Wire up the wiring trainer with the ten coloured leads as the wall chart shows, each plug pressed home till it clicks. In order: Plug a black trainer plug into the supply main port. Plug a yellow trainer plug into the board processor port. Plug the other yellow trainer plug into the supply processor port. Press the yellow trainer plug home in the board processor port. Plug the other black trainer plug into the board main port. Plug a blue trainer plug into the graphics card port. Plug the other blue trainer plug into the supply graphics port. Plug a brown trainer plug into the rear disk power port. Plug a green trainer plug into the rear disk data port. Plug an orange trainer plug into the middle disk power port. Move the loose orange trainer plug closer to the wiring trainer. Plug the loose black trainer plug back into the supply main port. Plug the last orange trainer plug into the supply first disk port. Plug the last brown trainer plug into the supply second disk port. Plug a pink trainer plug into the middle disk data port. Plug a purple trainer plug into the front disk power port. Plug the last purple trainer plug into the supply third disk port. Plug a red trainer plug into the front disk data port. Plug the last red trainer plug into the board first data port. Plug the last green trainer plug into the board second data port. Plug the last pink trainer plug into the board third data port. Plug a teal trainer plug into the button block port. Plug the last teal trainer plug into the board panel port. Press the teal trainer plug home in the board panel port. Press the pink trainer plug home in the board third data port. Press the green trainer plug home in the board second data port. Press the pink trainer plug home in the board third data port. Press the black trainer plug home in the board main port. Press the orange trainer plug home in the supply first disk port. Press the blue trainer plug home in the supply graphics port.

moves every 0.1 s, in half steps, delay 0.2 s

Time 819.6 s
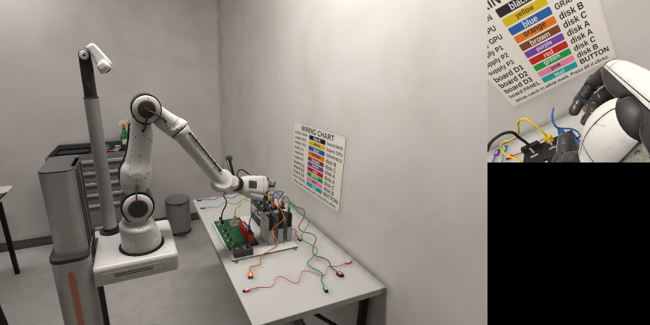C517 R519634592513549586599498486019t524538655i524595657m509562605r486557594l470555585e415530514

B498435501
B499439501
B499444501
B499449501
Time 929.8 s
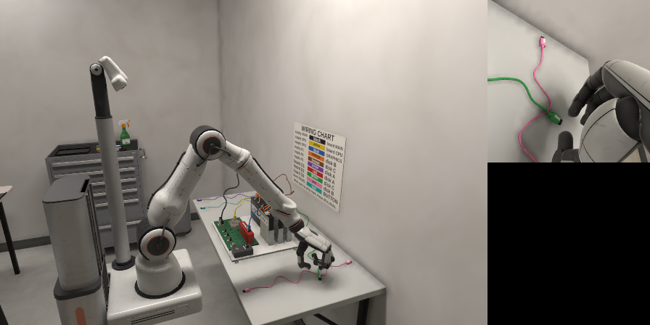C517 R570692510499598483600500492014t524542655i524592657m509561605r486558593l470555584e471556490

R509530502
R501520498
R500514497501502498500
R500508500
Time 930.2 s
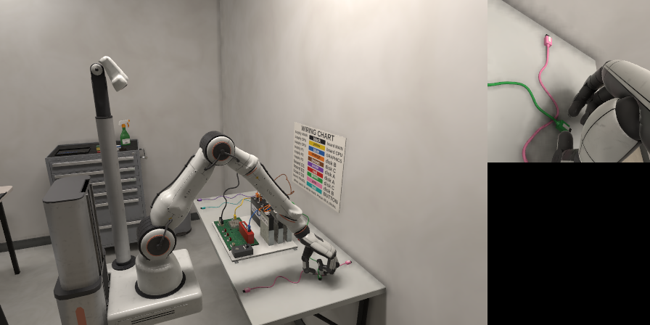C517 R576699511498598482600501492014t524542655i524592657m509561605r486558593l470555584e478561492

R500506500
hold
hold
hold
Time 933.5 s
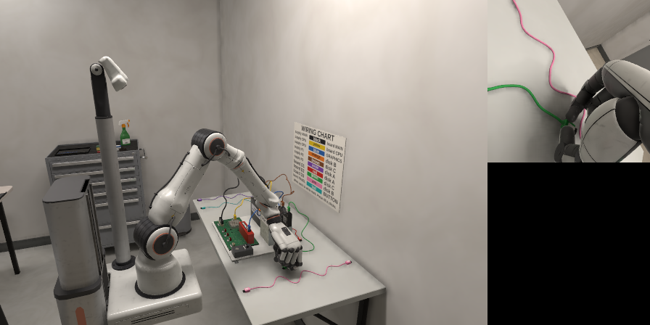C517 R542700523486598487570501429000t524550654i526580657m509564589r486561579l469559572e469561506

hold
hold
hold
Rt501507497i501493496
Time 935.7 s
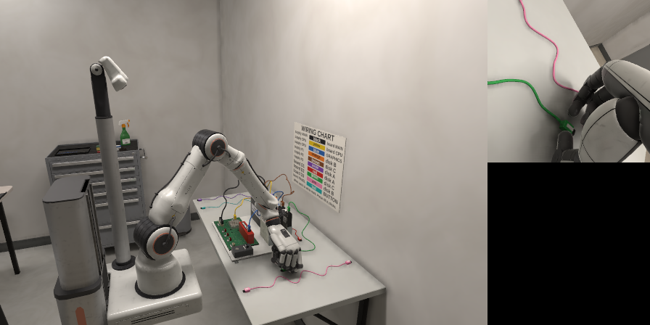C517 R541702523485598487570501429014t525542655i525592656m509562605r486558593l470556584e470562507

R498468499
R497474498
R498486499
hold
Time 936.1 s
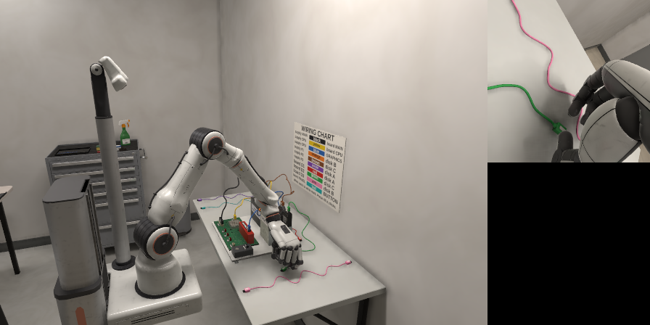C517 R541696523485598487570501429014t525542655i525592656m509562605r486557594l469555584e468559505

hold
hold
R506488499501500496500t500499500
R514476501505502491500
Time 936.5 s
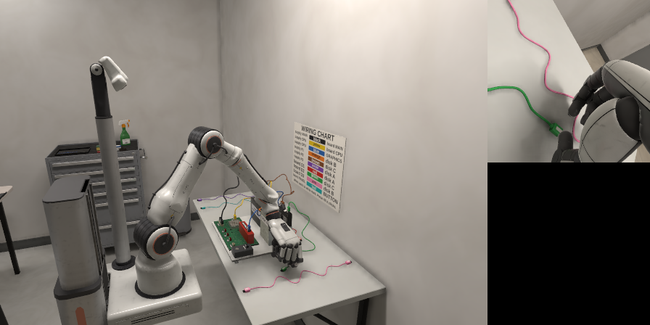C517 R541695524485598487570501429014t525542655i525592656m509562605r486557594l469555584e467559504

R533470506510506485500
R552472508512510479500
R571478513513514477500
R584484516516516474500
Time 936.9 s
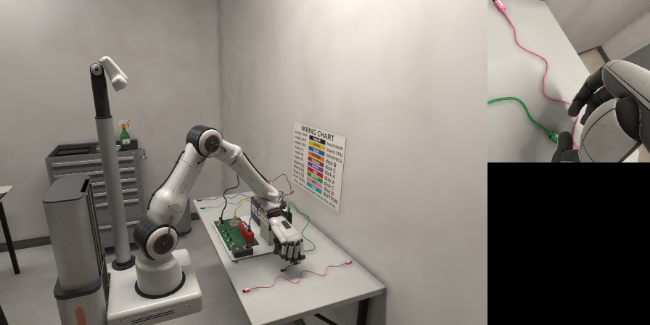C517 R546691525492599491569499427015t524541655i525592656m509562605r486557594l469555584e466557503

R588490518516514474500
R589494517514514476500
R592498519514514476500
R591500521514512476500
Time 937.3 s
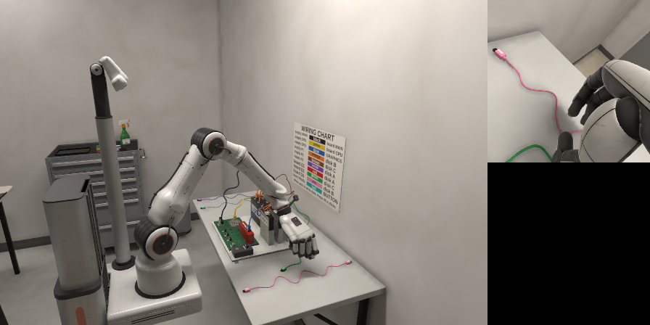C517 R561688528506600501561497421015t525541655i525592656m509562605r486557594l469555584e470560503

R589502520516510477500
R589504520516512477500
R583506520515510478500
R575506518513508480500
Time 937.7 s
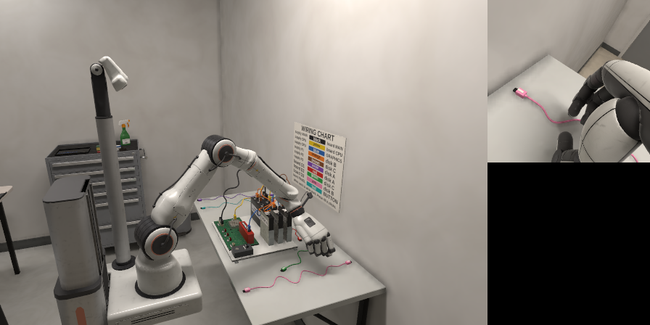C517 R584688534525596511551497414015t525541655i525592656m509562605r486557594l469555584e479567506

R557506512511506483500
R541508510508506486500
R528508507506504489500
R518506504
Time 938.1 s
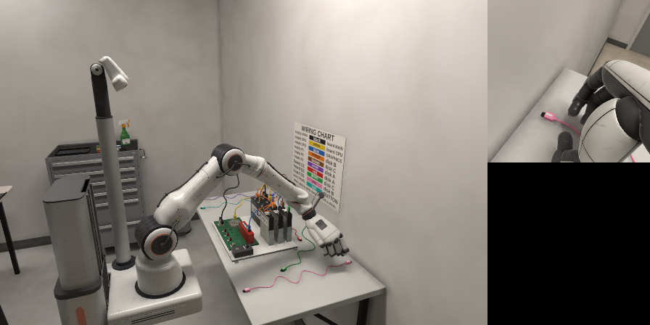C517 R601689539538591518545499411015t525541655i525592656m509562605r486557594l469555584e486576509

R509504502502500497500
R503504500
hold
hold
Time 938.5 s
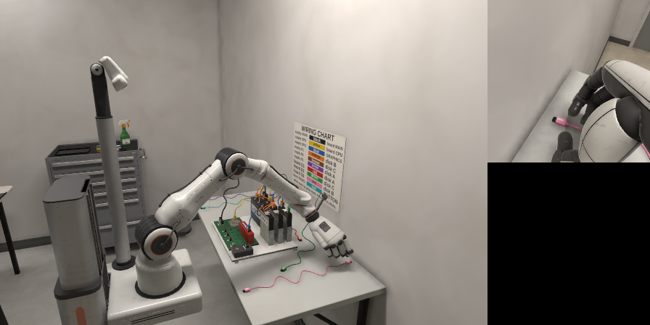C517 R606691540542589520544499410015t525541655i525592656m509562605r486557594l469555584e488579510

hold
R512504489501502498500
R523510480
R530522475500502500500
R526530480500504500500
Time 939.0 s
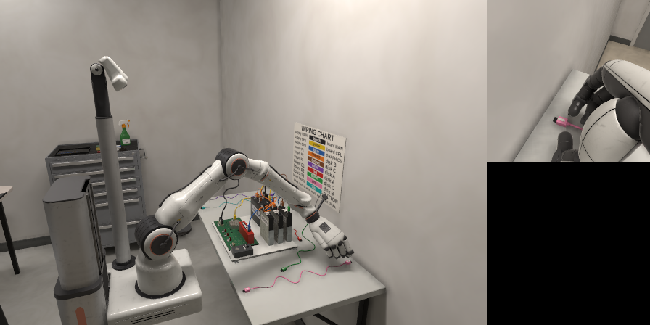C517 R607691540543588520543500410015t525541655i525592656m509562605r486557594l469555584e489580509

R517532485
R507528491501500498500
R501522496
R498514499
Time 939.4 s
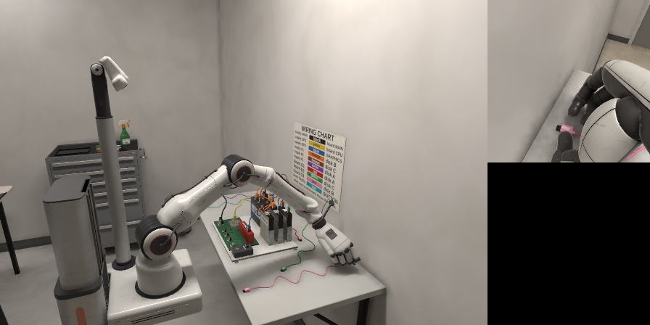C517 R613698536543588519541500409015t525541655i525592656m509562605r486557594l469555584e494586509

R498508499
R498506499
hold
hold
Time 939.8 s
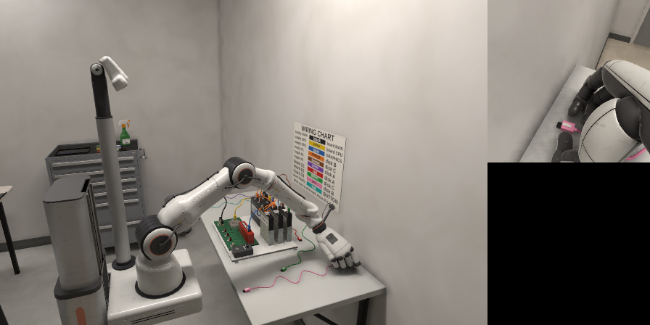C517 R614702535543588520542500409015t525541655i525592656m509562605r486557594l469555584e495588509

hold
hold
R498496499t500503500i500497500
R498494499t500505500i500495500
Rt500505500
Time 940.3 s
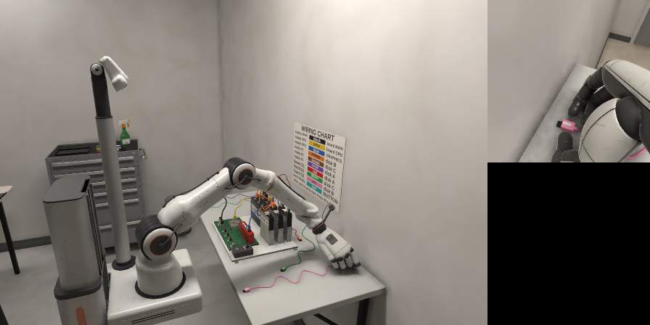C517 R614702535543588520542500409015t525541655i525592656m509562605r486557594l469555584e495588509

Ri501495500
Rt500502500i501495500
Rt500502500i501495500
Rt500503500i500495500
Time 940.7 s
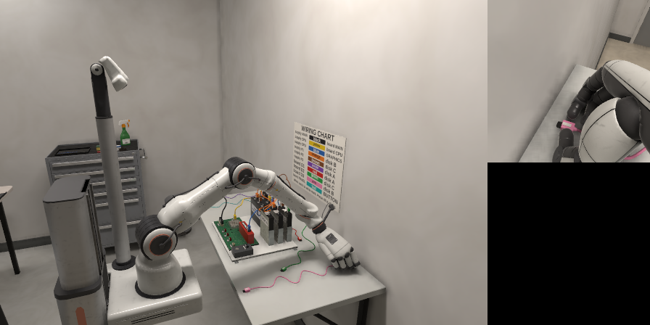C517 R613702535543588520541500409007t525546655i525586657m509562605r486557594l469555584e495588509

Rt500503500i500495500
Rt499504500i500495500
Rt500504500i501495500
Rt500502499i500497498l501500500
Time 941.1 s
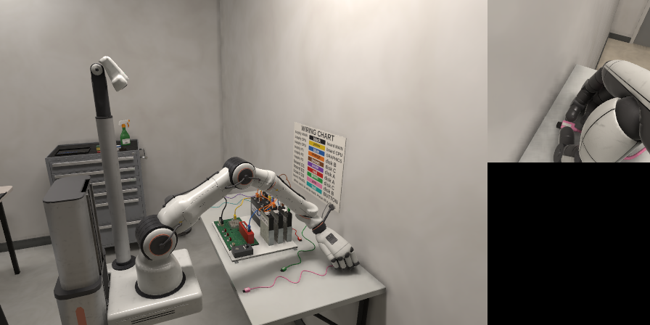C517 R614702535543588520541500409001t525549655i526581657m509561605r486557594l469555584e495588509

Rt501507496i501492495m500500497r500500497l501501497
R498498499t502513493i503487492m500499495r500500496l501501496
R497492498t502516492i503485491r500500496
R492482497501500498500t502515493i503485492m500500495r500500496l501501496
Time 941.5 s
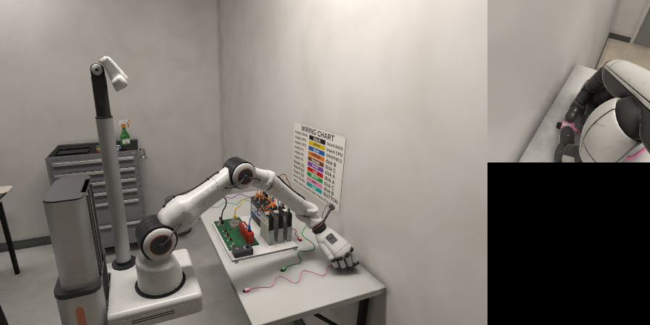C517 R613702535543588520541500409000t524550655i526579657m509562605r486558593l470556584e495588509

R488470496501498498500t501511495i501489494m500500495r500500496
R485458496499494502500t501509496i501491496r500500496l501501497
R480440497496484505500i501491495m500500496r500501496l500501497
R478426495495474506500t502510496m500500496r500501496l500501497
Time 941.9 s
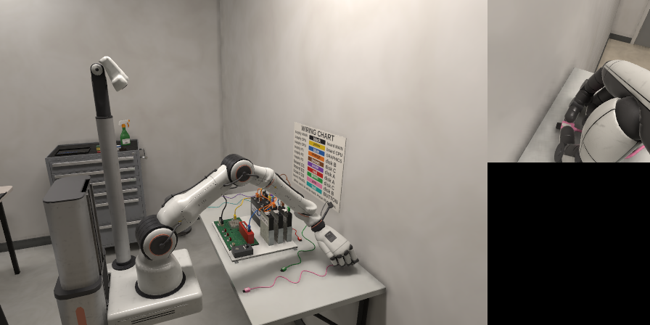C517 R612697535543588520543500410000t524550655i526579657m509561597r486557587l470557578e493585508

R478424495491464508500m500500496r499501496l500501497
R480430497487458510500t502512495i502489494m500501497r499501496l500501497
R483440499485456509500t502513494i503487493m500502497
R484444500485454506500t502515493i503485492r500502498l500501499
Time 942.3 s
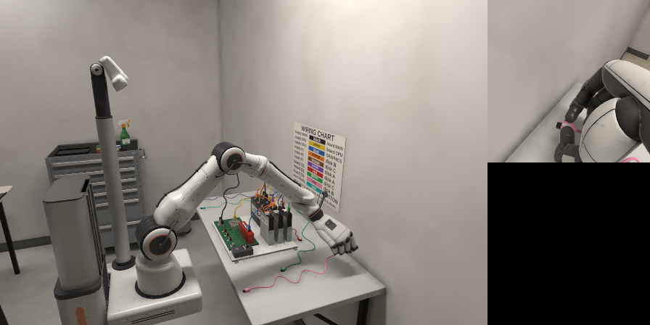C517 R608685535536590523558498419000t524550655i526579657m509561593r486558583l470558575e486572503

R483450502486456504500t502517492i503484491m500502498
R485452503486456502500t502518490i502483489r500502499
R486454502484456500500t503518490
R485458503484456498500i500482489
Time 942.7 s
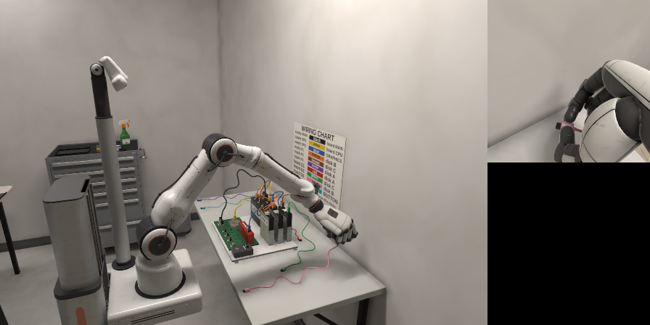C517 R603672535523595522584492446000t525550655i528579658m509564589r486560580l469560572e479563497

R485460506484456495500
R485462506482456494500
R484462508482458494500
R482464506482458491500
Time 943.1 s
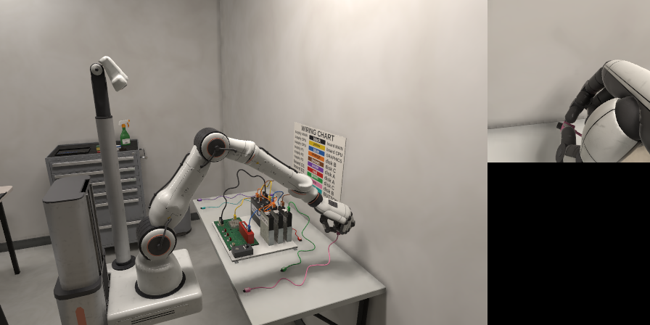C517 R600663536519597515596484479000t523550655i526579658m509564589r486561580l469560572e473557492

R481464508482458488500
R481466508482460488500
R481468511480460487500
R480470509480460487500
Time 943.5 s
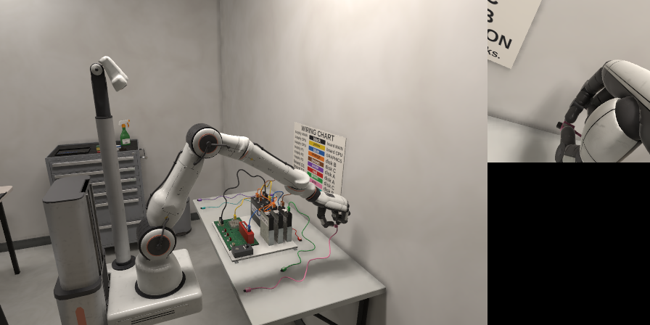C517 R596656538524597507596476513000t523550655i526579658m509564589r486561580l469560572e467553488

R480472509481462485500
R478472508482464484500
R484482508487474487500t505519491i504483489
R490494503
